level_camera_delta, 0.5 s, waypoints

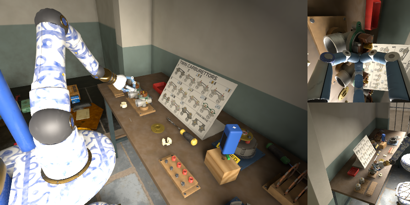R -111 462 921, 71 58 40, 68 -70 -20, 1, tips 0 -8 133, 9 6 132, -7 4 134. Base. Camera 1410, 1 52 85, 100 -2 0

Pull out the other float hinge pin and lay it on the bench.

R502501498503500495508t500516486i480488483m520488480 B500500500
